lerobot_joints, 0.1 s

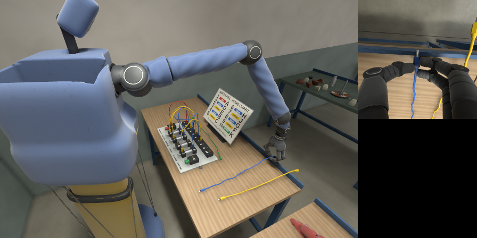R joints -43 107 -62 76 16 26 -96, 121 -1067 912, -1 0 -100, -93 -37 1, 5, tips 0 -17 158, 15 12 160, -15 9 161. Torso joints 923. Base. Camera -722 -425 1847, 82 -1 -57, -3 -100 -2
{"j1.pos": -42.6, "j2.pos": 107.0, "j3.pos": -61.8, "j4.pos": 75.6, "j5.pos": 16.4, "j6.pos": 26.1, "j7.pos": -95.8, "grip.pos": 3, "thumb_x.pos": 0.0, "thumb_y.pos": -16.8, "thumb_z.pos": 158.2, "index_x.pos": 15.2, "index_y.pos": 12.3, "index_z.pos": 160.3, "middle_x.pos": -15.2, "middle_y.pos": 9.2, "middle_z.pos": 160.9, "t1.pos": 923.3, "forward.pos": 0.0, "left.pos": 0.0, "turn_left.pos": 0.0}

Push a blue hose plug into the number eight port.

{"j1.pos": -44.5, "j2.pos": 103.4, "j3.pos": -55.3, "j4.pos": 66.3, "j5.pos": 11.8, "j6.pos": 32.4, "j7.pos": -97.3, "grip.pos": 0, "thumb_x.pos": 0.0, "thumb_y.pos": -8.9, "thumb_z.pos": 154.1, "index_x.pos": 15.2, "index_y.pos": 6.0, "index_z.pos": 157.0, "middle_x.pos": -15.2, "middle_y.pos": 1.7, "middle_z.pos": 156.7, "t1.pos": 923.2, "forward.pos": 0.0, "left.pos": 0.0, "turn_left.pos": 0.0}
